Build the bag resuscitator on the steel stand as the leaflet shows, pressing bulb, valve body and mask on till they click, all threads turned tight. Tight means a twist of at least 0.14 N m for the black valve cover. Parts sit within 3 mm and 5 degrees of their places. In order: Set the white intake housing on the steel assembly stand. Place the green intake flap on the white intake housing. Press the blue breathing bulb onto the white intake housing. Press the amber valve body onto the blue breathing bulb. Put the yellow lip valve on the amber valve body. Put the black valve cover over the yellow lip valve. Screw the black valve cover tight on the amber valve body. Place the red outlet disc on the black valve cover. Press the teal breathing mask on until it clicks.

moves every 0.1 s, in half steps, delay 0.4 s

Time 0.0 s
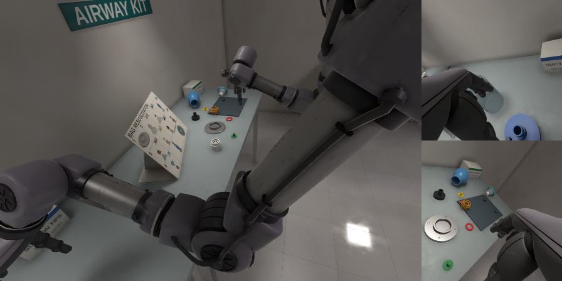C537 R521600460499600501501499600096t515488623i526605624m505606625r484606622l460602603e587586400 L396600291496600501589503545096t515512623i526395624m505394625r484394622l460398603e497574288

hold
R489480496499498508500 L511482506507494504500
R472450490497494522500 L526454511518486510500
R472450490497494522500 L537436517525482515500
R487476496498496512500 L539432517527482515500
L540430518528480518500
L540432518526480517500
R500500500 L540432520526480517500
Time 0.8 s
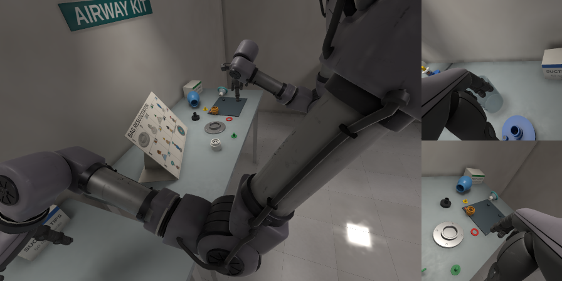C537 R517593459489599500499500600096t515488623i526605624m505606625r484606622l460602603e585586400 L399593292491599509586503551096t515512623i526395624m505394625r484394622l460398603e500575288

L540432520525480519500
L540430520525480521500
L540432520525480521500
L540434520525482521500
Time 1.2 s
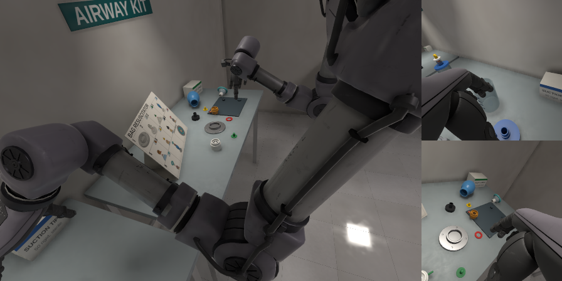C537 R516591458486599499498501600096t515488623i526605624m505606625r484606622l460602603e585586401 L407578297476594525577503563096t515512623i526395624m505394625r484394622l460398603e505578286

L540434520522482522500
L528450516516486516500
L512478508508492507500
hold
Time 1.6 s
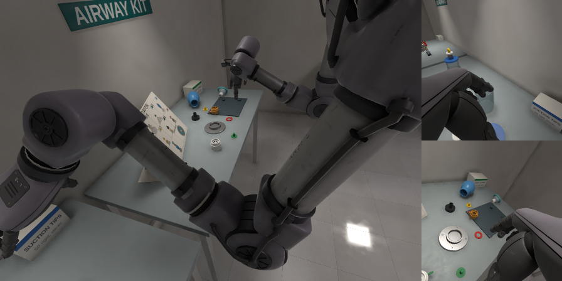C537 R516591459486599499498500600096t515488623i526605624m505606625r484606622l460602603e585586401 L415563302457583537567501575096t515512623i526395624m505394625r484394622l460398603e510580291

hold
hold
hold
L500500500
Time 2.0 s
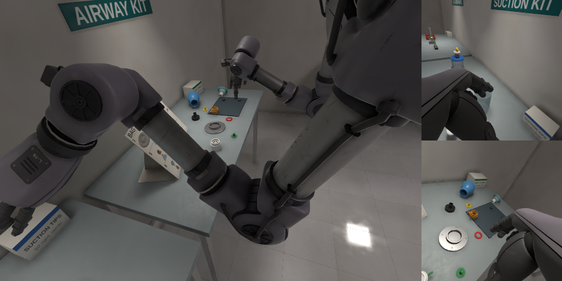C537 R516591459486599499498500600096t515488623i526605624m505606625r484606622l460602603e585586401 L419554304446574540560500580096t515512623i526395624m505394625r484394622l460398603e514581300

Rm500491500r500498500
Rm500470494r502475500l502490504
Rm500447474r505445484l508461504
Ri500499500m500448453r504441458l512439482
Rm500469456r502461446l510448455
Rm500490474r500488463l504475457
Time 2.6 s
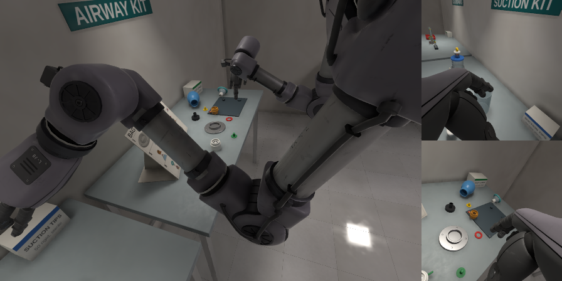C537 R516591458486599499498500600096t515488623i526605624m505605625r484606622l460602603e585586401 L419555304446574540560500580096t515512623i526395624m505394625r484394622l460398603e514581300

Ri500501500r500498483
Rr500499495l500500493
Rm500500499r500499497l500500495
R500506500e496506499 L500506500e500506500
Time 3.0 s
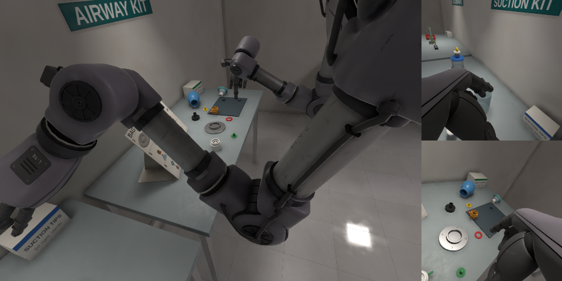C537 R516591459486599499498500600072t515488623i526604625m505545583r489542584l473541588e585586401 L419555304446574540560500580096t515512623i526395624m505394625r484394622l460398603e514581300

R500518500e496518499 L500518500e500518500
R500530500e498530499 L500530500e498530499
R500538500e498538499 L500538500e500538500
R500548500e503542499 L500548500e505544497
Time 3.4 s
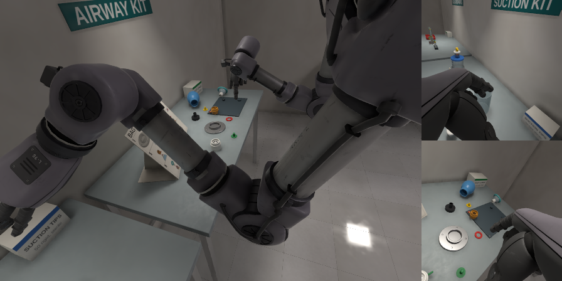C537 R516591458486599499498500600072t515488623i526605624m505544575r489540567l473537562e585586401 L419555304446574540560500580096t515512623i526395624m505394625r484394622l460398603e514581300

R500552500e505542497 L500552500e508546496
R500548500e501542498 L500548500e505544497
R500542500e498542499 L500542500e500542500
R500542500e500542500 L500542500e501542498
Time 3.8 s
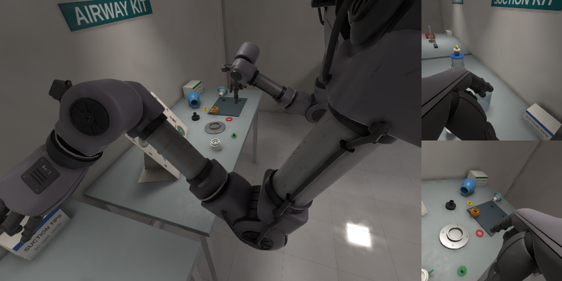C537 R516597459486599499498500600072t515488623i526605625m505544574r489540566l473538559e585592401 L419560304446574540560500580096t515512623i526395624m505394625r484394622l460398603e514587300

R500542500e498544499 L500542500e500544500
R500542500e498544499 L500542500e498542499
R500542500e498542499 L500542500e500542500
R500544500e500542500 L500544500e501542498
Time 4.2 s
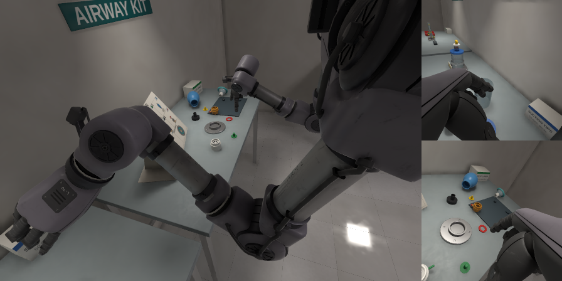C537 R516608458486599499498500600072t515488623i526605625m505544574r489540566l473538559e586601400 L419571304446574540560500580096t515512623i526395624m505394625r484394622l460398603e515596299

R502544501e500542500 L502544501e500542500
R500542500e498542499 L500542500e500542500
R500540500e498542499 L500540500e498542499
R500540500e498542499 L500540500e498542499
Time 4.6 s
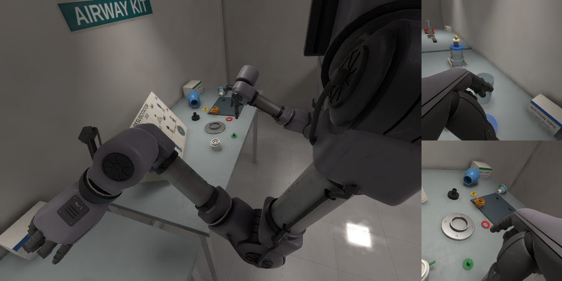C537 R516617458486599499498500600072t515488623i526605625m505544574r489540566l473538559e586610400 L419580304446574540560500580096t515512623i526395624m505394625r484394622l460398603e515605299

R500542500e497544501 L500542500e498542499
R500542500e497544501 L500542500e498542499
R500542500e498542499 L500542500e498542499
R500538500e497542501 L500538500e496540501
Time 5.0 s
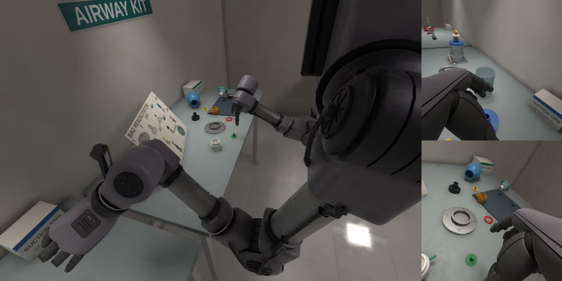C537 R516626458486599499498500600072t515488623i526605625m505544574r489540566l473538559e586619400 L420589304446574540560500580096t515512623i526395624m505394625r484394622l460398603e515615299

R500530500e492542504 L500530500e490538505
R500518500e492528504 L500516500e491524503
hold
hold
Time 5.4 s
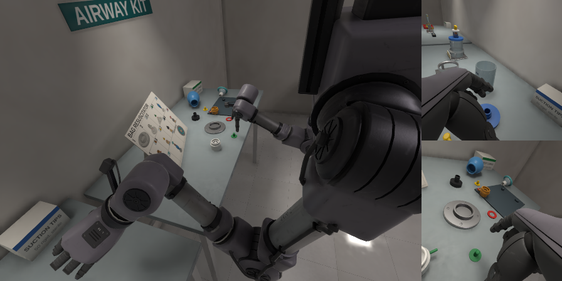C537 R516635458486599499498500600072t515488623i526605625m505544574r489540566l473538559e586628400 L419598304446574540560500580096t515512623i526395624m505394625r484394622l460398603e515624299

L500504500
hold
hold
R481506494497496514500t500502501i500498501
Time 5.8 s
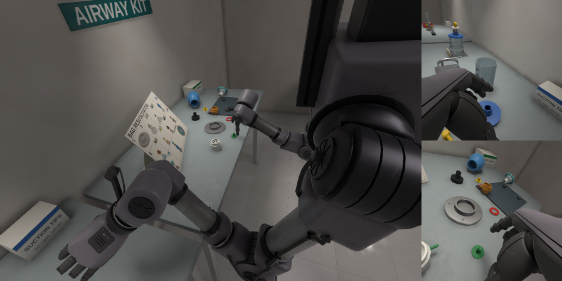C537 R516639458486599499498500600072t515488623i526605625m505544574r489540566l473538559e585634401 L419602304446574540560500580096t515512623i526395624m505394625r484394622l460398603e513629300

R463512490493492527500t500506501i499494501 L500500500
R456514485491490533500t500509501i499491501
R456514485493490534500t500511501i499490500
R454514485493490534500t500510501i500495500
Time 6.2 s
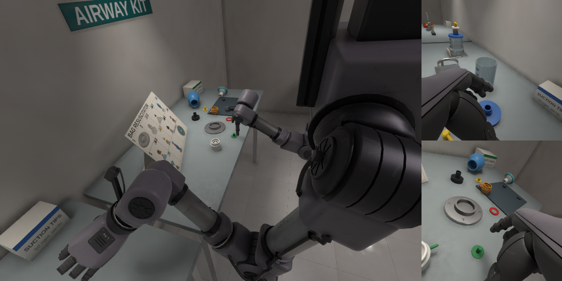C537 R516639458486599499498500600072t515488623i526605625m505544574r489540566l473538559e585634401 L419603304446574540560500580096t515512623i526395624m505394625r484394622l460398603e514629300

R454516485491492533500i500495500
R454516487490492535500t500500501i500493501
R460514489491490533500t501521500i498471498m500500497r500501498l500500498
R475508492493494521500t500496499i500499500m500499500r500501500l500500501
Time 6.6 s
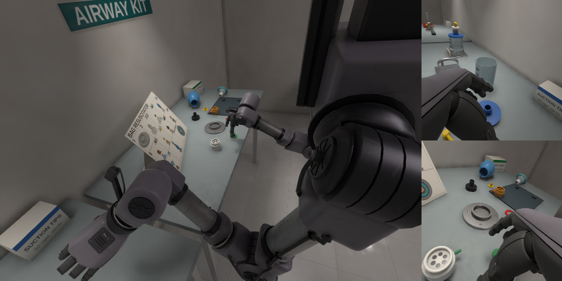C537 R507642456466594493491504599059t515495624i525596626m505544574r489540566l473538559e590634400 L420603304446574540560500580096t515512623i526395624m505394625r484394622l460398603e514629300

Ri501507499m500500501r500500501l500500501
R498500499t499487497l500500501
Rt500497498
R498504499
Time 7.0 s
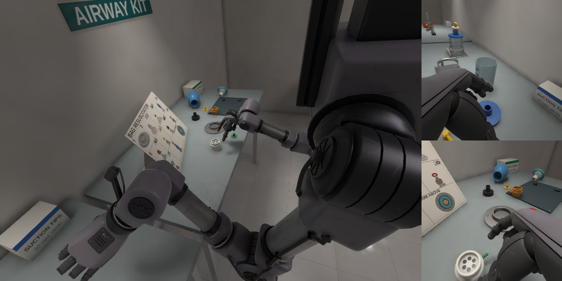C537 R496645452445582484483508598045t515504627i524583626m505544574r489540566l473538559e595633399 L419603304446574540560500580096t515512623i526395624m505394625r484394622l460398603e514629300

R491516497502500501500t500513501i499486500m500500499r500500499l500500499
R481530494t500501500i500500501m500500499l500499500
R480532491i500503500l500500501
R481528494l500500501
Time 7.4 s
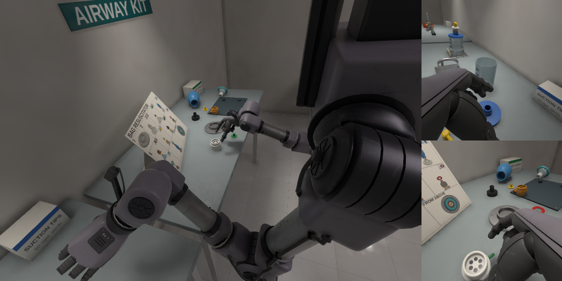C537 R495645452443580482482508598052t515500624i524590625m505544575r489540566l473538560e596633400 L419603304446574540560500580096t515512623i526395624m505394625r484394622l460398603e514629300

R484524497m500500501
R485520495r500500501
R491512497
L500500500
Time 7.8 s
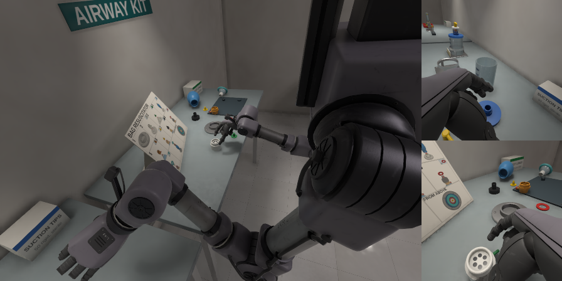C537 R492650450443580483482508598046t515505625i524588626m505544574r489540566l473537560e593634395 L419603304446574540560500580096t515512623i526395624m505394625r484394622l460398603e514629300

hold
hold
Rt500502500i500498500
Rt500506500i500495500
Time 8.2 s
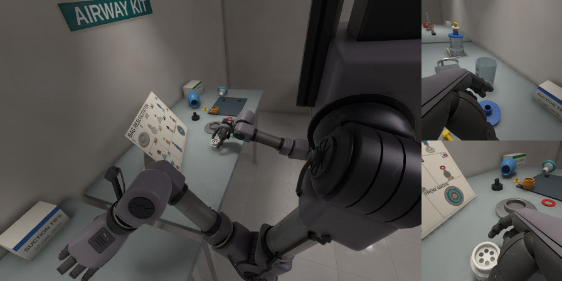C537 R489654450443580483482508598050t515502624i524591626m505544575r489540566l473537560e590634393 L419603304446574540560500580096t515512623i526395624m505394625r484394622l460398603e514629300

hold
Rt500505500i500495500
Rt500505500i500495500
Ri500495500
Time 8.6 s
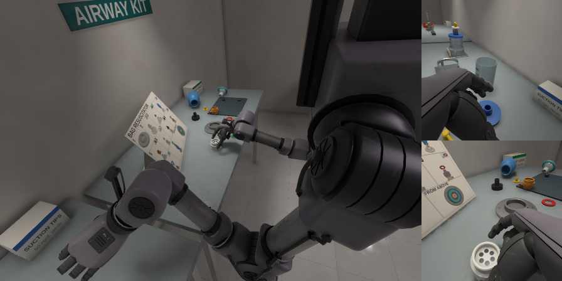C537 R489654450443580483482508598049t515503624i524590626m505544575r489540566l473537560e590634393 L419603304446574540560500580096t515512623i526395624m505394625r484394622l460398603e514629300

Rt500504500i500495500
Rt500503500i500495500
Rt500503500i500495500
Ri500495500
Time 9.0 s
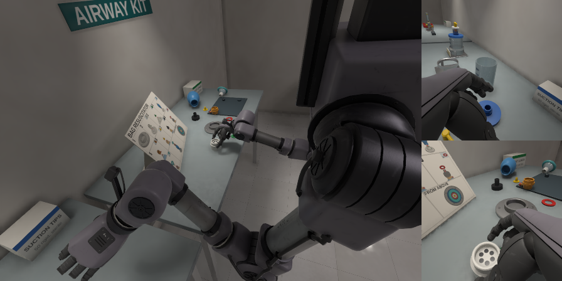C537 R489654450443580483482508598039t515510624i524583626m505544575r489540566l473537560e590634393 L419603304446574540560500580096t515512623i526395624m505394625r484394622l460398603e514629300

Rt500503500i500495500
Rt500503500i500495500
Rt500499500i500495500
R501502498500498500500i500495500
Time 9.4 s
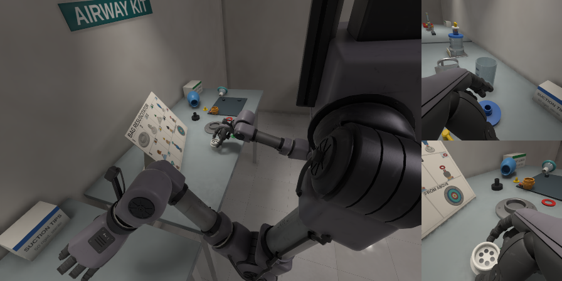C537 R489654450443580483482508598032t515513624i523577626m505544575r489540566l473537560e590634393 L419603304446574540560500580096t515512623i526395624m505394625r484394622l460398603e514629300

Rt500505500i500496499m500500499r500500499l500500499
R500500500500500500500t500515498i499490497m500500497r500500497l500500498
Rt501524496i499483495l500500497
Rt501524496i498481495m500500497r500500497
R500500500t502523496i498479495m500500497r500500497l500500497
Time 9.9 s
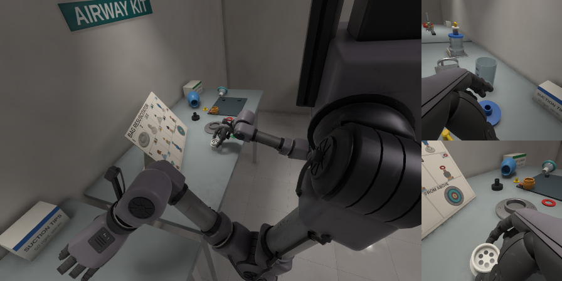C537 R489654450443580483481507598031t515513624i523572626m505544575r489540566l473537560e590634393 L419603304446574540560500580096t515512623i526395624m505394625r484394622l460398603e514629300

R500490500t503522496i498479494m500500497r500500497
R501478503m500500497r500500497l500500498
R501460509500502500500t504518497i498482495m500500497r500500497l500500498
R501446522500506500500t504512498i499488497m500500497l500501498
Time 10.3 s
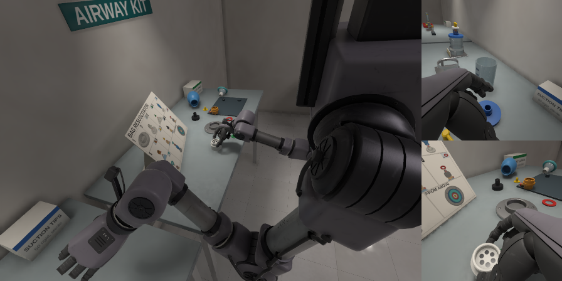C537 R489654450442580483481508598026t514517624i523572625m505544572r489540563l473537557e590634393 L419603304446574540560500580096t515512623i526395624m505394625r484394622l460398603e514629300

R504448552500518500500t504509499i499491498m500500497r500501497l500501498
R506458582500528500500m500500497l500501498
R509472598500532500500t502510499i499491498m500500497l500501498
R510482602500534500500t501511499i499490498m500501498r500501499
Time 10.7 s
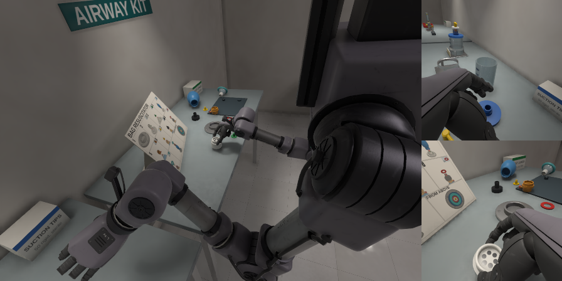C537 R489649450442580483482508598025t513517624i523571625m505544568r489540560l473537555e589634394 L420603304446574540560500580096t515512623i526395624m505394625r484394622l460398603e514629300

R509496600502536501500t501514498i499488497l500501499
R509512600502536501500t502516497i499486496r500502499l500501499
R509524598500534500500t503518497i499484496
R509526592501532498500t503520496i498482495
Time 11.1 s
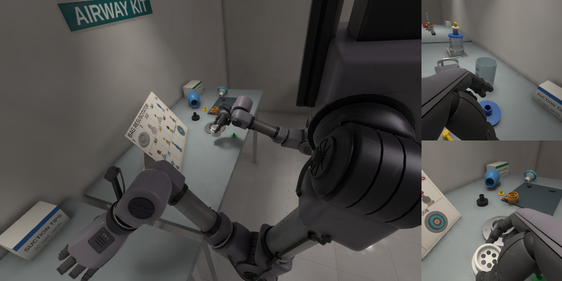C537 R490640466440580493499508600026t515516624i523571625m505544564r488541557l473539552e587633410 L419603304446574540560500580096t515512623i526395624m505394625r484394622l460398603e514629300

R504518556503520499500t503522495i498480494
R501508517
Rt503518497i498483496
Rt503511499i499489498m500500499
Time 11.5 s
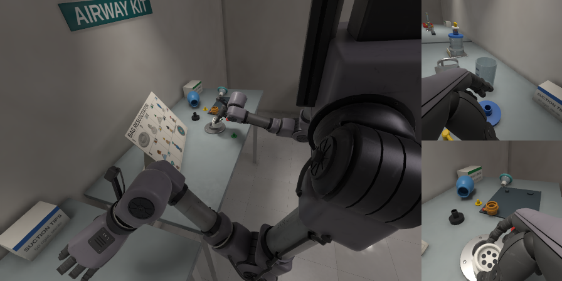C537 R492642488440580508524508597026t515517624i523571625m505545563r488543556l472540551e585628425 L419603304446574540560500580096t515512623i526395624m505394625r484394622l460398603e514629300

Rt503508499i499491498
hold
R494502500
R482504504t502510499
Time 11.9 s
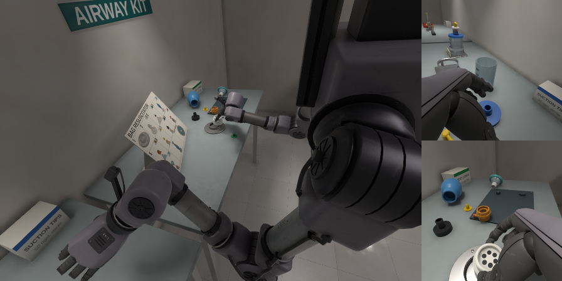C537 R493644495441580514533507594025t514518624i523571625m505545563r488543556l472540551e583627428 L420603304446574540560500580096t515512623i526395624m505394625r484394622l460398603e514629300

R473506506498500499500
R470506507t502511499i499490498
R477506505501500498500t502514498i499488497m500500501
Rt502516497i499486496
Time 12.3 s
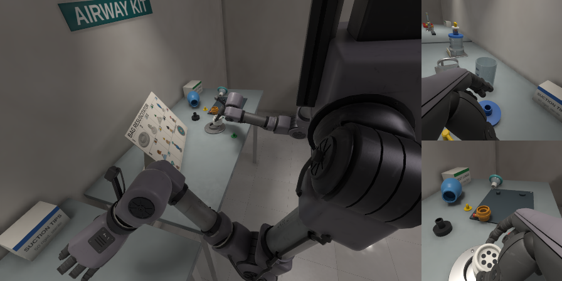C537 R493645495442580514533507594027t515517624i523571625m505545562r488543556l472540551e583627428 L420603304446574540560500580096t515512623i526395624m505394625r484394622l460398603e514629300

Rt501510498i499491498
Rt502510499
Ri499490498
R500502500t502514498i499487497
